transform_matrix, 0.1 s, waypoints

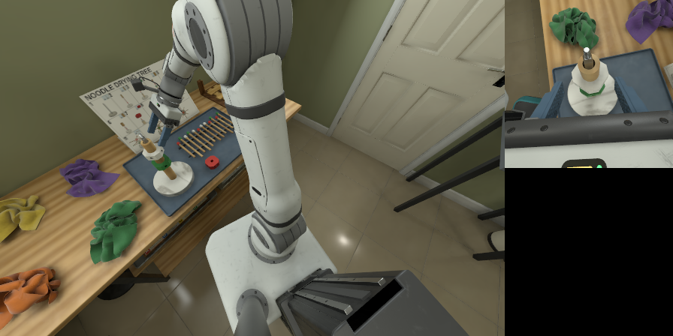R 490 210 260, -15 65 -75, 97 23 0, 71. Base. Camera -16 117 673, 48 -26 -84, -47 -88 0
matrix: -0.178 0.972 -0.154 0.490 0.726 0.235 0.646 0.210 0.664 0.003 -0.748 0.260; gripper: 0.071
base: 0.000 0.000 0.000

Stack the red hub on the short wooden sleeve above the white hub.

matrix: -0.159 0.977 -0.140 0.496 0.732 0.212 0.648 0.127 0.663 0.001 -0.749 0.180
